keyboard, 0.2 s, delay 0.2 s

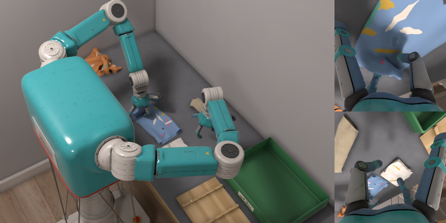R 184 1334 1038, -1 100 1, -83 0 -56, 50, tips 0 -32 123, 96 0 109, 0 32 123, -95 0 110. L -89 1471 1254, 3 100 -2, 66 -4 -75, 36, tips 0 20 123, 96 0 109, 0 -29 122, -96 0 108. Base. Camera 1484, 1 76 65, 100 -2 0

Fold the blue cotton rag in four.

L> x5 thumb 0 -3 0 middle 0 -1 1
